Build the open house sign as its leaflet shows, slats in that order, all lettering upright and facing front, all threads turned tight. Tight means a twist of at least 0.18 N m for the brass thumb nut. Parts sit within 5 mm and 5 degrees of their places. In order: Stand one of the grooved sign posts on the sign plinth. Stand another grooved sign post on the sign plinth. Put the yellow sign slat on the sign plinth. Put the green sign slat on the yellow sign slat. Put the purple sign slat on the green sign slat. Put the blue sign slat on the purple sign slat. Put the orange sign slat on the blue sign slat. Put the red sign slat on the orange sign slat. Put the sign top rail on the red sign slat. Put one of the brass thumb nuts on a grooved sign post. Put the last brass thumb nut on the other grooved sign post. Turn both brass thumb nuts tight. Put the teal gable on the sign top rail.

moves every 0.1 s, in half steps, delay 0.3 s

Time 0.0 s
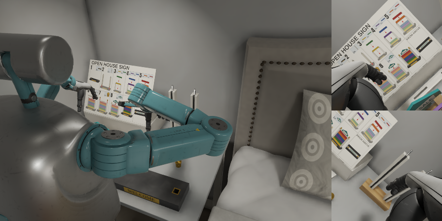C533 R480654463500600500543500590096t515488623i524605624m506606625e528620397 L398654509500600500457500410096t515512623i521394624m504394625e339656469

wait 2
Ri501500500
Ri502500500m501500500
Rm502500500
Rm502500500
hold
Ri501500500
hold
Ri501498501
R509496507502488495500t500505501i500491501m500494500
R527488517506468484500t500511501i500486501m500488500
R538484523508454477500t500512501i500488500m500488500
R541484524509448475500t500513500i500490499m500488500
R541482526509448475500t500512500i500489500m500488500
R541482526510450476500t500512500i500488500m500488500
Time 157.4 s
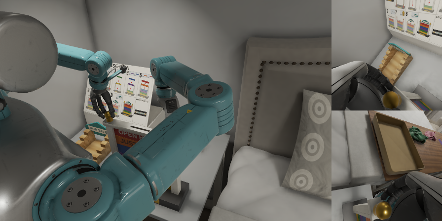C533 R499633423492594534521535409039t515520624i524573625m506574625e519573365 L437633452527594480576466444038t515480624i524427625m507427626e373569460

R498502501t500501500 Lt500498500i500501500m500502500
Rt501506500i499497500m500497500 Lt500493499i500504499m500504499
Rt500504500i500496500m500495500 Lt500496500i500505500m500505500
Rt500504500i500496500 L502500499t500496500i500505500m500505500
Rt500503500i500496500m500495500 Lt500503500m500505500
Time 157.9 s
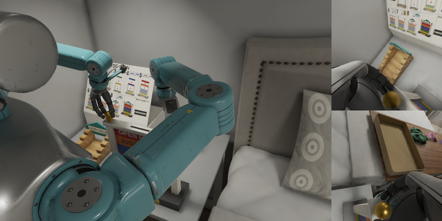C533 R498633423492594534521535409037t515521624i524573625m506573625e519573364 L437633452527594480576466445035t515478624i524428625m507429625e373569460

Ri500496500m500495500 Lt500503500i500505500m500505500
Rt500503500i500496500m500495500 Li500505500m500505500
Rt500498500i500496500m501500500 Li500505500m500505500
Ri500495500 Li500505500m500500499
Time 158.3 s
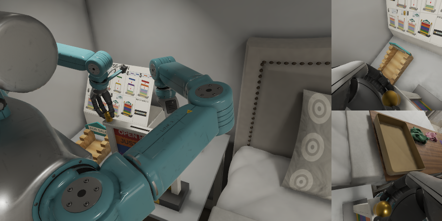C533 R498633423492594534521535409028t515525624i524568625m506568625e519574364 L437633452527594480576466444028t515476624i524433625m507434625e374569460

Rt500504500i500499500m500497499 Li500505500m500499499
Rt501512498i499496499m500494498 L500500500t500495500i500502500m500503499
Rt501511498 Lt501488498i499504498m499507498
Rt500508498
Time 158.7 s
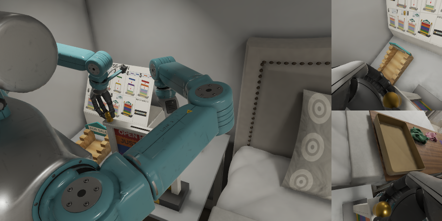C533 R498633423492594534521535409027t515524624i524564626m507567625e519574364 L437633452527594480576466444027t515479624i524438626m507436625e374569460

R500500500500508500500t500510497i499496498m499494498 L500500500500508500500t501489498i499504498
R498500501500548500500t500511497i499495498m499493498 L503500503500550500500t501488497i499505498m500506498
R494500500500592500500 L504500505499592498500
R492500501500614500500e502510499 L506500504499614498500t499488497e464500498
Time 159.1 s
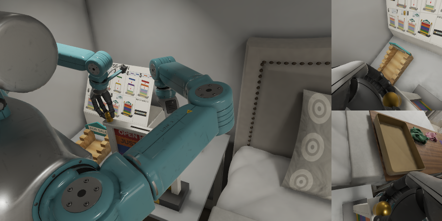C533 R498633423493594534519535408024t515526624i524564625m507566625e519574365 L437633452527594479575466443024t515477624i524438625m506438625e374569460

R493500503500618500500t502511498e505502496 L505500502500620500500
R495500504500620500500e512504488 L506500500500620500500
R495500504500620500500 L508500499500620500500t499487497i499506498m500507497
R496500506501620502500t501512497e522500480 L507500497500620500500t499485497i499507498m500508497
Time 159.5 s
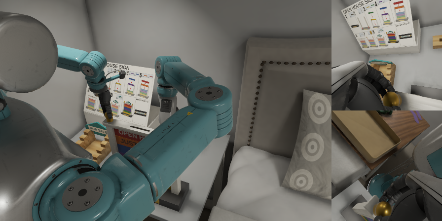C533 R498633423515594531461535415024t515526624i523564625m506566625e519575365 L437633452509594467525466410024t516477624i524438625m506438625e369569460

R499500507501620502500t501514496i499494499m500492497 L505500496500620500500t498487497i499506498m500507497
R500500506500620500500t502516495i499494498m500491496e524488470 L504500494499620498500t498488498i499505499m500507498e480502498
R500500506500620500500t502517495i499493498 L502500495499620498500t498487497
R502500506500620500500e521476472 L502500495500620500500t499485496i499507498m499508497
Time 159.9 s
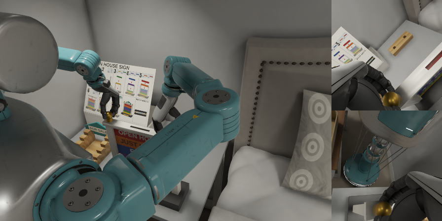C533 R498633423533594509409534475023t515526624i523564625m506565625e522576362 L438633452480594472447466422024t516477624i524438625m507438625e362571459

R504500505500620500500 L500502494498620501500t499484496m499509496
R507500506500620500500 L500502494498620501500t499489497i499505498m500507497
R506500504500618500500e506462484 L497502493501620502500
R505500502500620500500 L495500493501620502500t499487497i499506498m500508497
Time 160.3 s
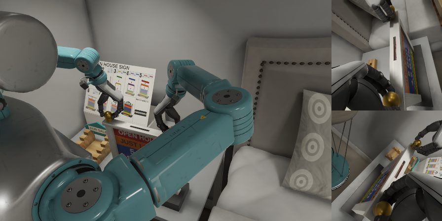C533 R498633423526594477429535562023t515527624i524564625m506566625e527571355 L438633452466594501406466501023t516476624i524438625m506438625e360572459

R507500501500620500500 L494500496501620502500t499488498i499505499m500507498e530504505
R506500500500620500500 L495500498500620500500
R506500498500620500500 L493500499501620502500
R505500496500620500500e478470516 L493502499501620502500e538502503
